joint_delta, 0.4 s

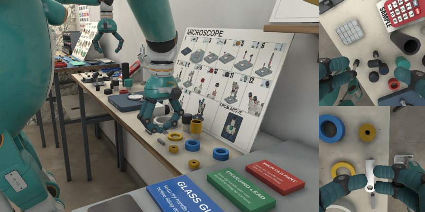R joints 59 85 -82 117 -103 60 49, 337 -367 38, -1 0 -100, -100 0 1, 7, tips 0 -14 130, 12 10 131, -12 10 131. L joints 70 74 -63 109 -91 85 19, 428 295 172, 0 0 -100, 86 -51 0, 57, tips 0 38 136, 12 -37 137, -12 -37 137. Torso joints 487. Base. Camera 34 -898 305, 46 83 -31, 87 -49 0

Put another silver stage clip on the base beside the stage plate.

R511514510513518515495493t500505498i500497498m500496498 L500500500500500500500501t500500499i500500500m500500500
